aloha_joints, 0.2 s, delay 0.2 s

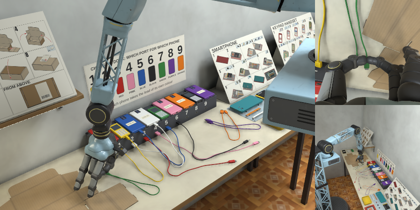R joints -10 73 6 88 -19 13 -61, 748 186 39, 11 5 -99, -2 100 5, 0, tips 0 -12 158, 30 104 172, 0 7 161, -30 108 170. Torso joints 793. Base. Camera 17 808 822, 52 -71 -48, -83 -55 -8
[-0.174, 1.282, 0.108, 1.535, -0.336, 0.220, -1.069, 0.00, 0.000, -0.012, 0.158, 0.030, 0.104, 0.172, 0.000, 0.007, 0.161, -0.030, 0.108, 0.170, 0.793, 0.000, 0.000, 0.000]

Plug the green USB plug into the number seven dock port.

[-0.178, 1.193, 0.098, 1.642, -0.326, 0.200, -1.044, 0.00, 0.000, -0.005, 0.154, 0.030, 0.096, 0.175, 0.000, -0.004, 0.154, -0.030, 0.108, 0.169, 0.793, 0.000, 0.000, 0.000]
